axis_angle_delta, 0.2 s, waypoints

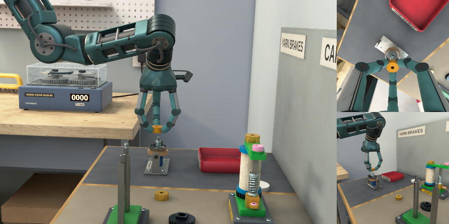R 469 -189 110, 0 0 -100, -28 -96 0, 24, tips 0 -21 152, 17 10 152, -18 10 152. Camera 105 -1197 365, 36 91 -20, 93 -36 3

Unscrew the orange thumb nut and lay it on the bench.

position: -2.4 -0.6 -1.0; rotation: 0.00 0.00 -1.00 6.9; gripper: 0.9; thumb: 0.0 1.2 -0.5; index: -1.3 -0.9 -0.7; middle: 1.2 -0.8 -0.6
